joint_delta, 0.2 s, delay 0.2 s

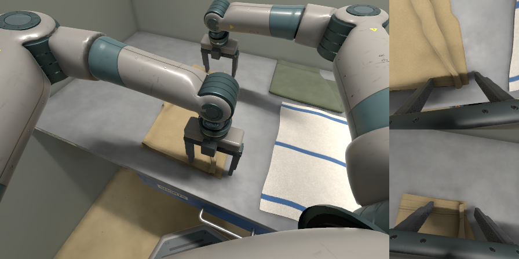R joints 92 35 -97 83 -106 85 -92, 752 -294 816, 22 -22 -95, -63 -77 3, 110. L joints 95 -3 -97 119 91 -79 87, 343 -124 806, -2 -2 -100, -57 -82 3, 110. Torso joints 569. Base. Head -14 53. Camera 128 -20 1286, 58 -15 -80, -25 -97 0

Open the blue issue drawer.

R517503506516511520506500 L522511527503533487491500 B500500500 E500499
